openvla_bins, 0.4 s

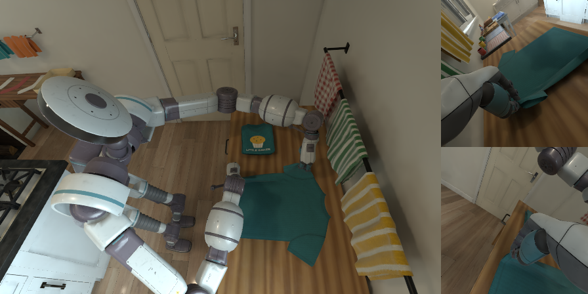R 71 168 1168, 12 46 88, 7 -89 46, 0, tips 19 53 151, 26 68 154, 5 68 153. L 427 89 1113, 13 50 85, 7 -86 50, 0, tips 21 -53 151, 32 -68 154, 6 -65 152. Base. Camera 1886, -12 -58 -81

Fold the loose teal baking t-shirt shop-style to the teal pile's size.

128 134 120 148 129 125 0 128 128 128 128 128 128 128 128 128 123 144 98 143 128 126 0 128 128 128 128 128 128 128 128 128 128 128 128
